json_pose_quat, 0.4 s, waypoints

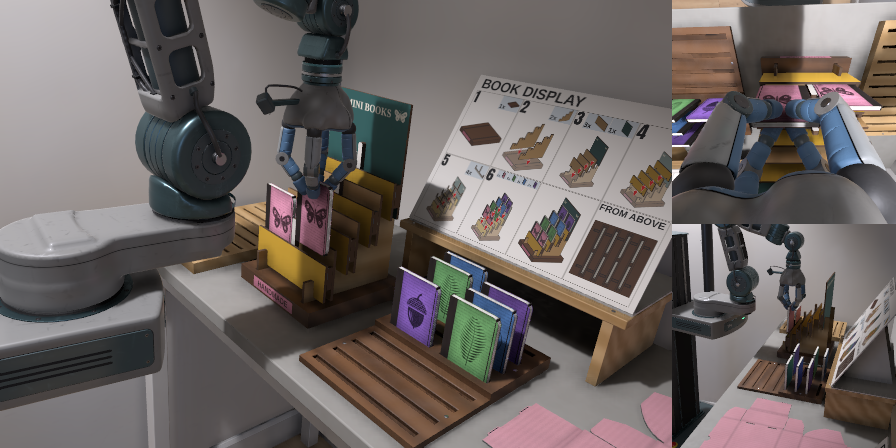R 433 54 220, 1 0 -100, 60 80 1, 12, tips 0 -16 156, 16 0 157, 0 15 157, -15 0 156. Base. Camera 2 -690 492, 50 79 -36, 86 -51 8
{"arm": {"position": [0.433, 0.054, 0.220], "rotation": [0.007, 0.317, 0.948, 0.002], "gripper": 0.012, "thumb": [0.000, -0.016, 0.156], "index": [0.016, 0.000, 0.157], "middle": [0.000, 0.015, 0.157], "ring": [-0.015, 0.000, 0.156]}, "base": [0.000, 0.000, 0.000]}

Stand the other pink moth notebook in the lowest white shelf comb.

{"arm": {"position": [0.437, 0.059, 0.211], "gripper": 0.000, "thumb": [0.000, -0.006, 0.151], "index": [0.000, 0.000, 0.147], "middle": [0.000, 0.000, 0.147], "ring": [0.000, 0.000, 0.147]}}
